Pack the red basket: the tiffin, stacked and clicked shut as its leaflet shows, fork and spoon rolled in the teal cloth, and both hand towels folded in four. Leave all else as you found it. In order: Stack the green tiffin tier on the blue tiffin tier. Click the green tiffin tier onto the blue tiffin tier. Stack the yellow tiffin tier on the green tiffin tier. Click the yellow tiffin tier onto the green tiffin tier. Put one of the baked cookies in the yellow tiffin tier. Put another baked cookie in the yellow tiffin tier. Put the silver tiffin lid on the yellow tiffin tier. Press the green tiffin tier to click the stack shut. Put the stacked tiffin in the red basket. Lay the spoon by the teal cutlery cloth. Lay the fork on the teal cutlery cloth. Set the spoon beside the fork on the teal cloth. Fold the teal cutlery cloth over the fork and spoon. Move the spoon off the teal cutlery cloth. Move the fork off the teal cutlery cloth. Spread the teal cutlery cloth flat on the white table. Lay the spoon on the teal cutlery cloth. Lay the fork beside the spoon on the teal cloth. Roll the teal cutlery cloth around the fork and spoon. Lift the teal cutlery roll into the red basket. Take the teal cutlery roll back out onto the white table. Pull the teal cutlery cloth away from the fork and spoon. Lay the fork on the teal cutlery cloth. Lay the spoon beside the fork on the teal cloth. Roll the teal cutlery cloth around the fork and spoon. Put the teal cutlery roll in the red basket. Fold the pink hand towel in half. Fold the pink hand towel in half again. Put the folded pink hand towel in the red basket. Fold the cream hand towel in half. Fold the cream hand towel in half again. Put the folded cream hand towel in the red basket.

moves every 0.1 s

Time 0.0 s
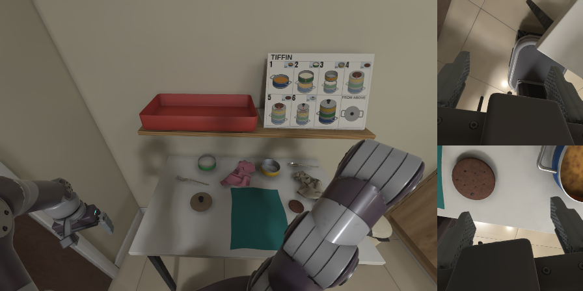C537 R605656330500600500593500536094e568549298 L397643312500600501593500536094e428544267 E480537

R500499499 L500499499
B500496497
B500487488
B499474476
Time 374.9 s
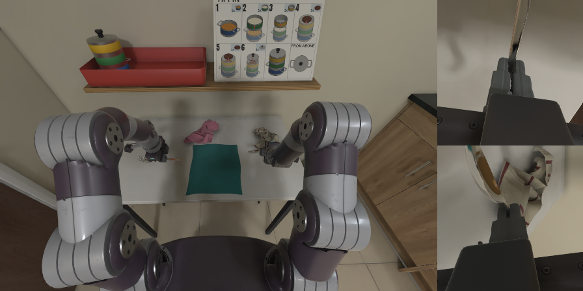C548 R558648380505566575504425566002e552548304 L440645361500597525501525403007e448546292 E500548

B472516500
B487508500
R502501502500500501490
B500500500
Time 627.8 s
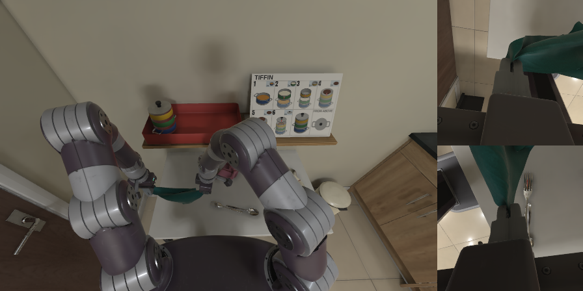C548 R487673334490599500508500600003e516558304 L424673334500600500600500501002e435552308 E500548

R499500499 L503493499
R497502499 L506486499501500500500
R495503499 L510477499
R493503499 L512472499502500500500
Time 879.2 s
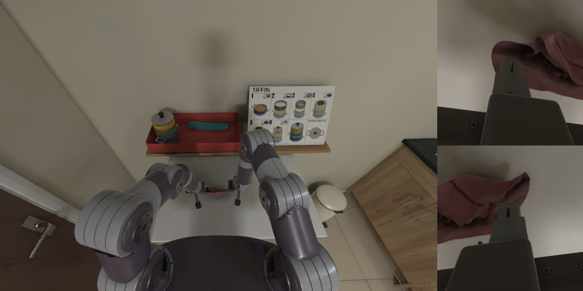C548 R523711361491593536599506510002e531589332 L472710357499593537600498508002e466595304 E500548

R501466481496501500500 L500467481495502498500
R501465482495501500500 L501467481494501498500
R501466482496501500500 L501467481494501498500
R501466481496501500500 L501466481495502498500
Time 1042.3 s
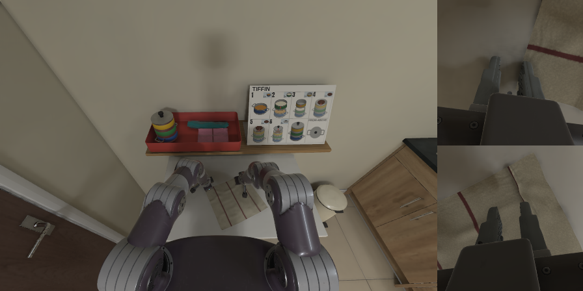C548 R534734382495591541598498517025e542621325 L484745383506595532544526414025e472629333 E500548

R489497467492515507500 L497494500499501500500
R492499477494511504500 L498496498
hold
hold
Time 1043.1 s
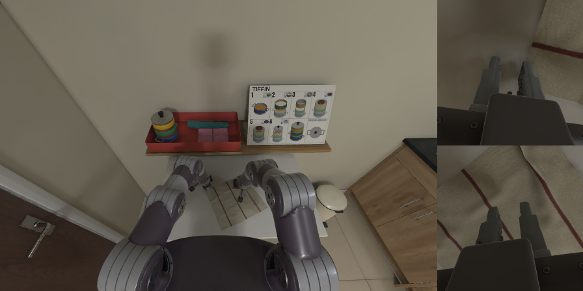C548 R532734373494594535600505503025e539617324 L483744383507595531543525413025e472628335 E500548

R495498484497508503500e495493505 L499494496499500501500
R491499475494514504500e491491502 L498491493498500501500
R489499472493516505500e490492498 L498490490498500501500
R488499470493516505500e490494496 L498491489498501501500
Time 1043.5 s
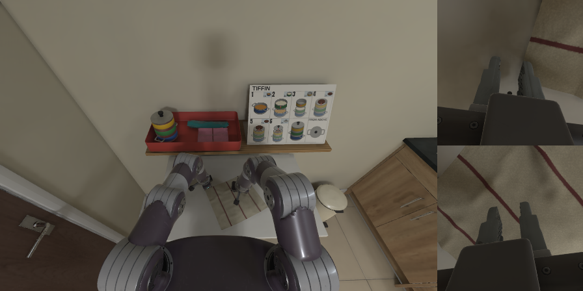C548 R529733366495595530599509489025e536613325 L482741382506595529543524413025e472623335 E500548

R487499471494516505500e490494497 L499492490498501501500
R489501475494514505500e491496499 L499495490
R493499486 L500495495499500500500
hold
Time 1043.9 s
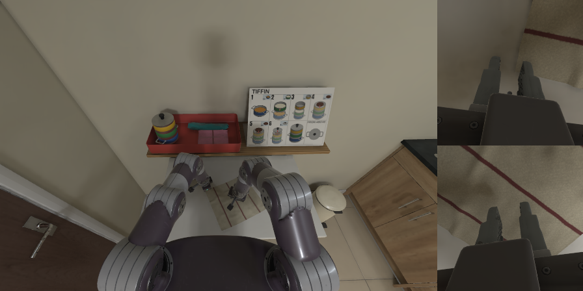C548 R525737356494597523594513467025e533614324 L482742379505596527542523412025e473624336 E500548

R500500498500500500500
hold
R500499499
Le498503495
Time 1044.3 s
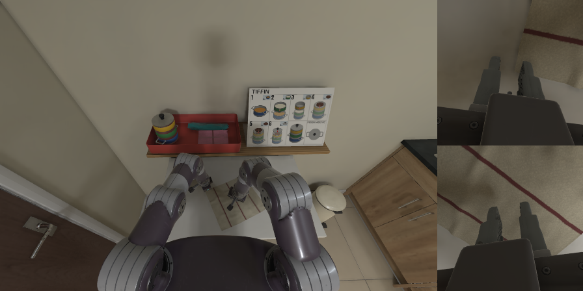C548 R525737356494597523593513467025e533615324 L482743379505596527542522412025e473624336 E500548

L499499498e497504491
Le496506487
Le495508483
R497499493498504501497 L499498496499500500497e495509481
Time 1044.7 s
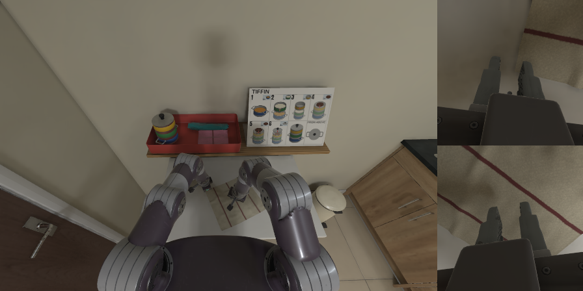C548 R525737356494597523593513467025e533615324 L482743379505596527542523412025e473624335 E500548

R492499482496510502497 L500498493498501500500e501498500
R487500474495515503500 L500498490497501499500e494506482
R485501470495517503500 L500498490496501498500e499499497
R484502471495517502500 L500496492495501497500e491506484
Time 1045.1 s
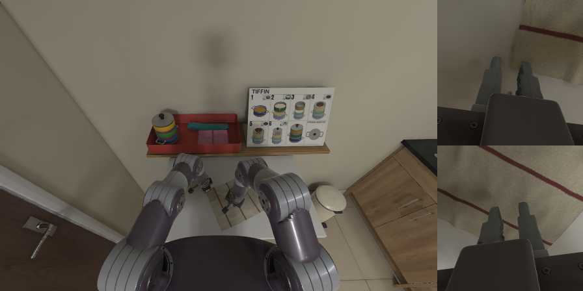C548 R521737348494598518587514452022e529613322 L482742377505596526541522412022e473623335 E500548

R484506469494517502500 L500501489493502497500
R484504472494517502500 L501497492493502496500e488509479
R485506472494517502500e485504493 L501500490492502496500e487514476
R486505474495517502500 L503498493491502496500
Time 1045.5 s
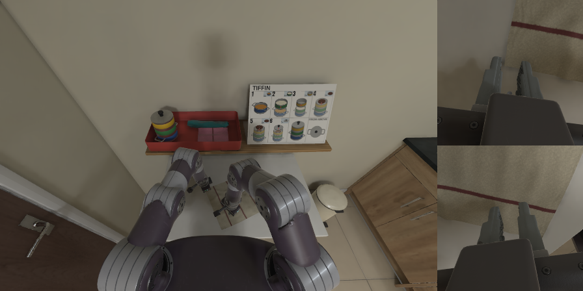C548 R515735336496599511572511431022e522610318 L482738375508597524540519410022e472617337 E500548

R489507476495517500500e483506497 L503501492490501497500e489518475
R492508478495517498500 L505502493489501498500e498507499
R493508481496517496500 L507504494490500499500e501511498
R495510482497514496500 L505511490491500500500e503515497
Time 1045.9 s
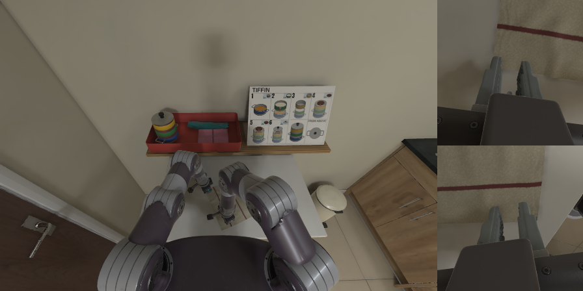C548 R511741325500600504549504413022e514615318 L485741373514598513539506408022e471622337 E500548

R496506487498511497500 L507504495495500500500e503509498
R498504491499507498500 L506502497497500499500e502506498
Le495516478
R501500498500501500500 Le494514478
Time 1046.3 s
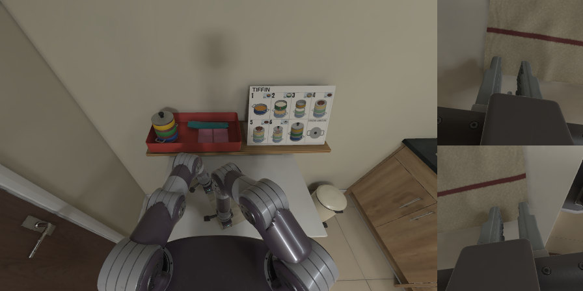C548 R510743322504600502539500408022e509616318 L488742371515599507539501408022e472624336 E500548

Le495514478
Le495513478
Le495513478
Le495513478
L501499498e496513478
Le496513478
Le496513478
Le496513478
Le496513478
hold
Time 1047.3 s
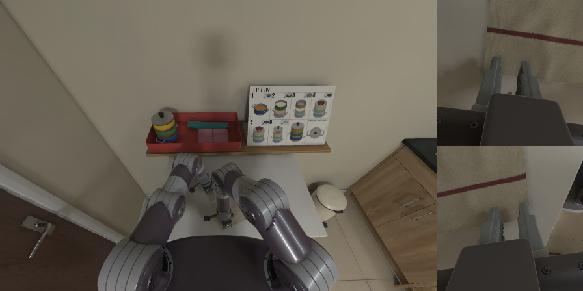C548 R510743322504600502539501408022e509616318 L488742371515599507539501408022e472624336 E500548

hold
R500501499 L500501499
R499503499500500499500 L499503500501500499500
R498506499500499498500 L498505500501499498500
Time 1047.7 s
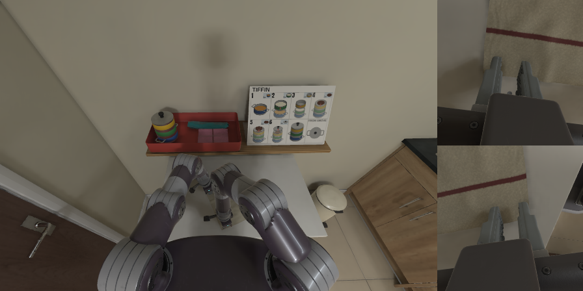C548 R509744322505600502539500408022e508617318 L487744372516598508539501408022e471625336 E500548

R497508499501499498500 L498506501501499498500
R497509498501499498500 L498507501501499498500
R498508498501499498500 L498507501501500497500
R499506498501499498500 L498506500
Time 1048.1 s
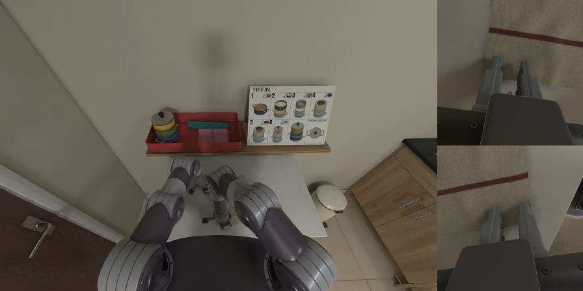C548 R508748321508600503540500409022e504621319 L486747372520598509540500408022e470629335 E500548

R500504499501500498500 L499504500
R500502499 L500502500500499499500
hold
hold
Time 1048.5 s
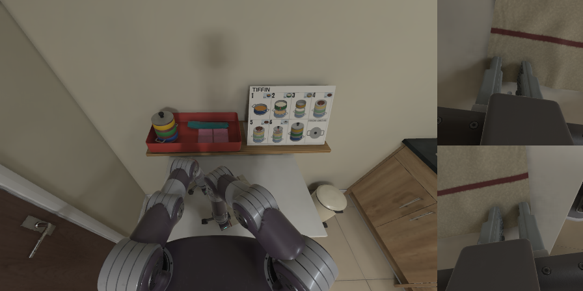C548 R508749321510599504540500409022e503623319 L486748373521597509541500409022e469631335 E500548

hold
hold
R500501499 L500500499
R501502499 L501501499
R501502499 L501502498
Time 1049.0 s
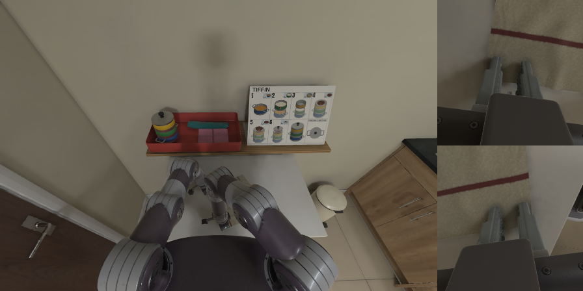C548 R508750321509599504540500409022e503623319 L486748373521597509541500409022e469631335 E500548

R501501499 L501502498
R500501499 L501502499
R500502500500500500495 L501503499500500500495
R500502501 L501502498
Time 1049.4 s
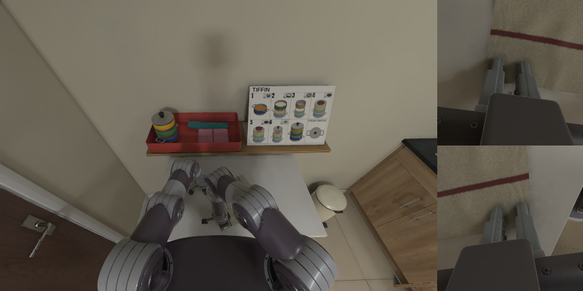C548 R508750322510599504540500408017e503624319 L486749373520597510541500409018e469632335 E500548

R500502502500500500495 L501502496500500500494
R500502502 L502502496
R500502502500500500494 L502502495500501500494
R500501503500500500494 L502502494500500500494
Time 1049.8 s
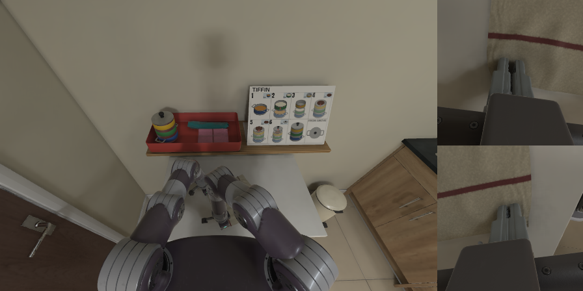C548 R507750323509600504540499409003e503624320 L487749372520597510541501409007e469632335 E500548

R499501503500500500495 L502502495
L501502496
R500502500
hold
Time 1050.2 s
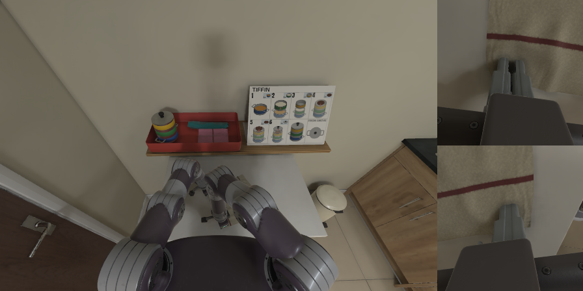C548 R507750324509600503540500409000e503624321 L487749372520597510541501409007e470631335 E500548

R501501499
hold
hold
L500502497499500500497
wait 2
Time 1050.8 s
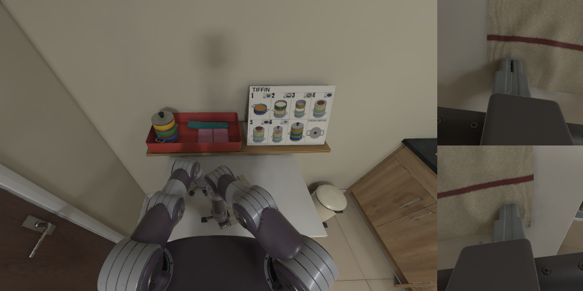C548 R507750324509600504540500409000e503624321 L487749372520597510541501409002e470631335 E500548

L500502498500500500497
hold
hold
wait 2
R501499499
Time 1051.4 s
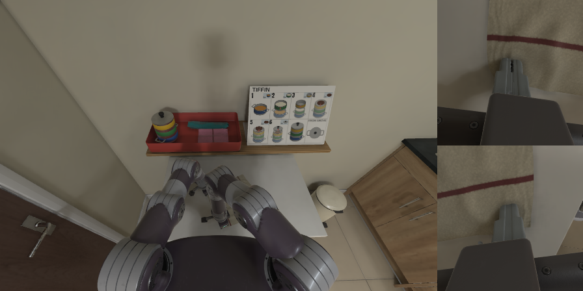C548 R507750324509600504540500409000e503624321 L487749372520597510541501409002e470631335 E500548

R501497499501500499510
R501495499501500499507
R501494499501500499500
R500494499501500499504
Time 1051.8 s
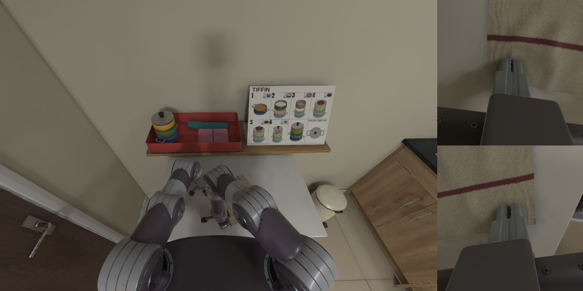C548 R507748323510599505540500408004e502622320 L487749371520597510541501409002e470631335 E500548

R501496498501500498517
R502497496502500497500
R503499495502500496503
R502500496
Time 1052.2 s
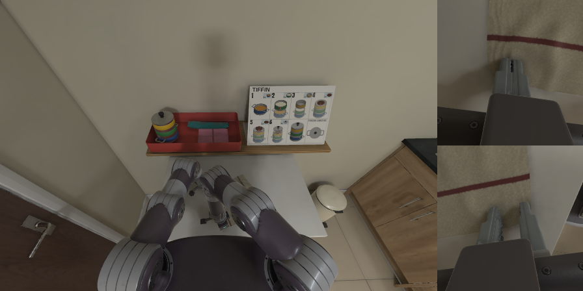C548 R508748322515599507541500409024e499621319 L487749372520597510541501409002e470631335 E500548

R502502497501500498500
R501503498
R501503499
hold
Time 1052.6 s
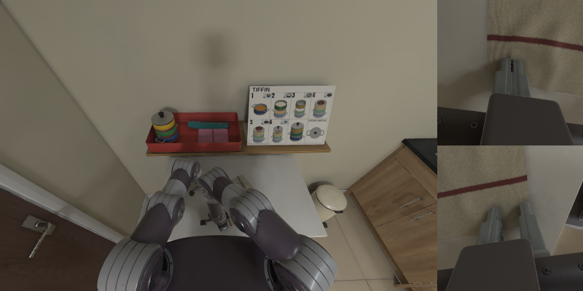C548 R508749322516598508540501409024e498623318 L487749372520597510541501409002e470631335 E500548

R500500500
R500500499
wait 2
R500500500
R501501500
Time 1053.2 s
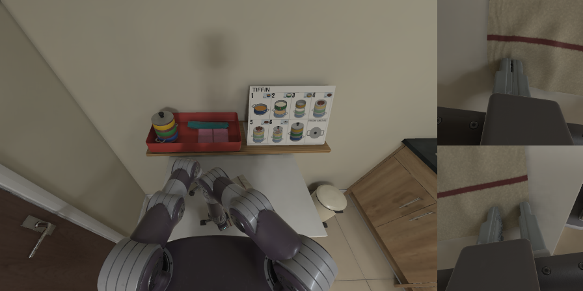C548 R508749322516598508540501409024e498623318 L487749372520597510541501409002e470631335 E500548

R501502499
R501502499
R501502499
R501503499
hold
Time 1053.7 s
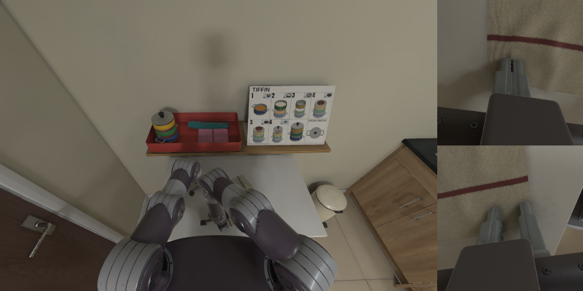C548 R508750322516598508540501409024e499624318 L487749372520597510541501409002e470631335 E500548

R501502500500500500496
hold
hold
hold
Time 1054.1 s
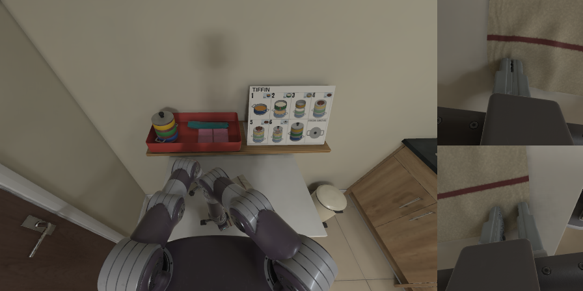C548 R508750322516598507540500409020e499624319 L487749372520597510541501409002e470631335 E500548

R501502500500500500496
hold
R501502500500500500496
R500502500
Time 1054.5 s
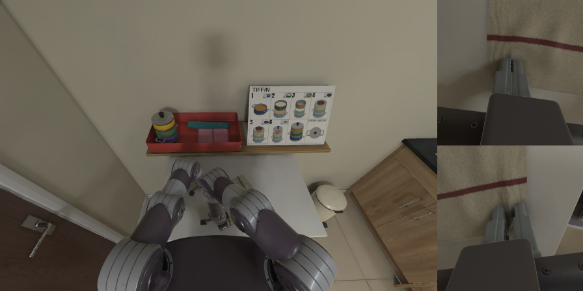C548 R508750322516599507541500409013e499624319 L487749372520597510541501409002e470631335 E500548

R500502500501500499494
R500502501501500499494
R500502501500500500495
hold
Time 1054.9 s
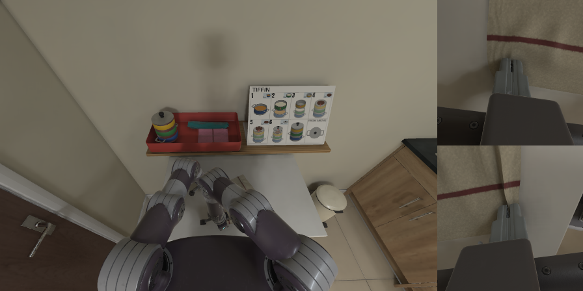C548 R508750323516598507541500409002e498624319 L487749372520597510541501409002e470631335 E500548

hold
R501502500
hold
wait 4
R504494500501499501500 L502496497502500499500
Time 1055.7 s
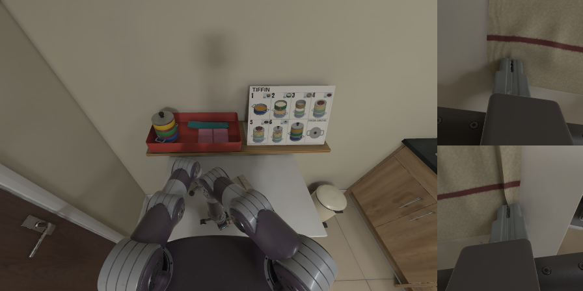C548 R508750323516598508541500409002e499624319 L487749372520597510541501409002e470631335 E500548

R506487500501499502500 L505488497504499498500
R508480500501498503500 L506480498506498498500
R510477499501498503500 L506476497506498498500
R511475499501497503500 L506474496506498498500
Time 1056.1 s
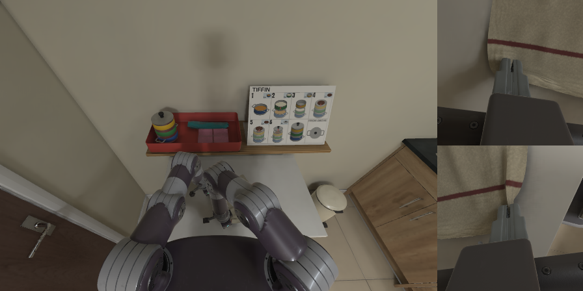C548 R511741323511599510543504410002e503616319 L490741370523596518543507410002e471622336 E500548

R512473499501497503500 L506473496507497497500
R513471501501497504500 L505471497508497497500
R515469501501495504500 L504469497507495498500
R517467502501493503500 L505467495504493499500
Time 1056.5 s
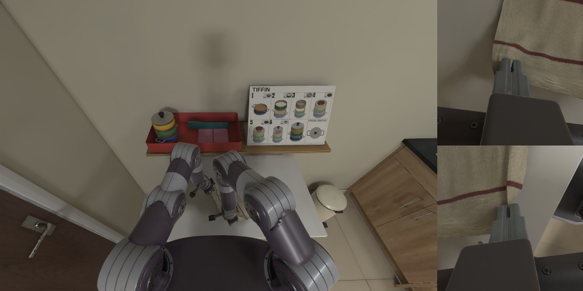C548 R517729324505599512549508413002e511604321 L492728369524593529549514414002e473610336 E500548

R518466502501491502500 L506466495502491500500
R519466503500491502500 L506465495501491500500
R520466503500490502500 L505465494500491499500
R519467504501490502500 L504466494500491499500
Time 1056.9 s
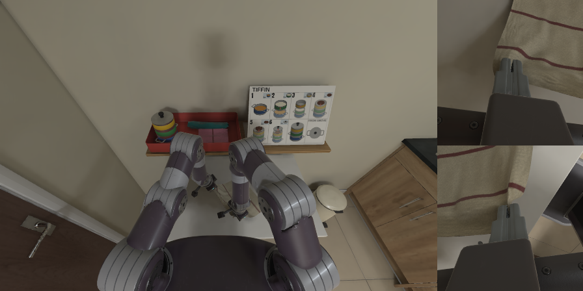C548 R524717325500599512558510419002e522590323 L493716367521592532559514420002e477596334 E500548

R516467504501490502500 L503467494500490499500
R514467504501490501500 L502467493500490499500
R513466504500489500500 L500466491498489500500
R511466504500487498500 L498466489495488500500
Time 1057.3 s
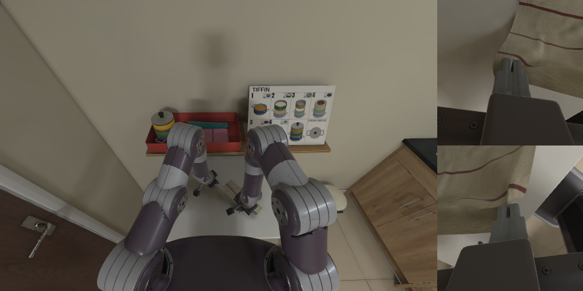C548 R531701328496599513571512430002e532576321 L494700364517593534572512431002e478582329 E500548

R510465504499486497500 L496466487494486500500
R509465504499486497500 L493466485493486500500
R508465503499486497500 L492466482492486499500
R507467503500485497500 L491468482493486499500
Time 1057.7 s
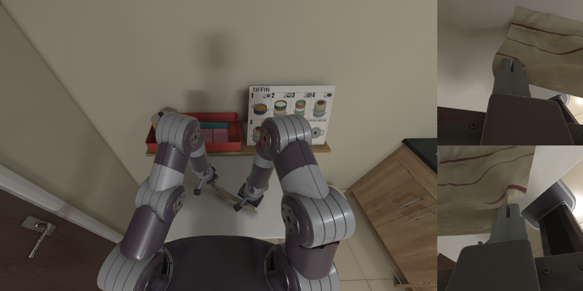C548 R534688329497599512582509444002e538562314 L492688358512595528583506444002e477567321 E500548

R505474503500488497500 L492475484494488500500
R503482502499491498500 L493483487495491501500
R501487502499493498500 L495488490496492501500
R501488501499493499500 L496489490496493500500
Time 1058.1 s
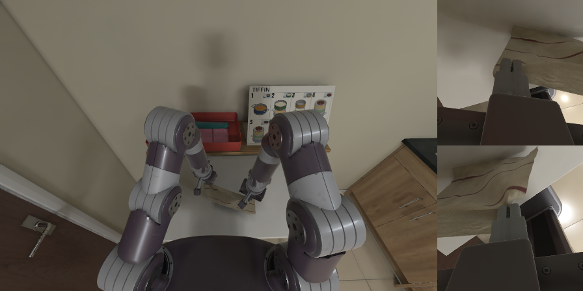C548 R535679330498599511590506457002e540555308 L489679352508597523591502458002e476559316 E500548

R501486501499491499500 L496486487495492499500
R500482501498488499500 L493482482494488500500
R498481501498486498500 L492481478494486500500
R497481501498485498500 L491481476494486500500
